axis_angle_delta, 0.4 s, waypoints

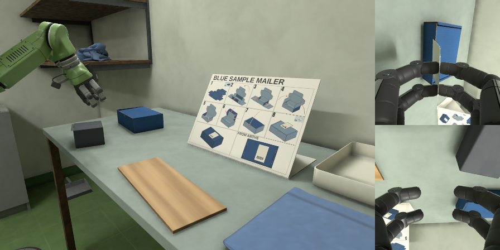R 467 -191 981, 42 0 -91, 0 100 0, 42, tips 19 -29 131, 18 29 131, -18 29 131, -18 -29 131. L 545 79 1012, 69 0 -72, 72 -1 69, 0, tips 18 7 130, 18 -4 130, -18 -5 130, -18 7 131. Base. Camera 187 -1100 1141, 58 77 -27, 79 -61 -2

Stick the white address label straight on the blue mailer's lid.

right position: -0.4 0.0 0.2; rotation: 0.08 -1.00 -0.01 0.2; gripper: 4.2; thumb: 0.0 0.0 0.0; index: 0.0 0.0 0.0; middle: 0.0 0.0 0.0; ring: 0.0 0.0 0.0
left position: -0.4 0.0 0.2; rotation: 0.20 -0.98 0.06 0.2; gripper: 0.0; thumb: 0.0 -1.3 -1.0; index: 0.0 1.9 -1.4; middle: 0.0 1.9 -1.4; ring: 0.0 -2.3 -1.9
base: 3.0 0.2 0.0
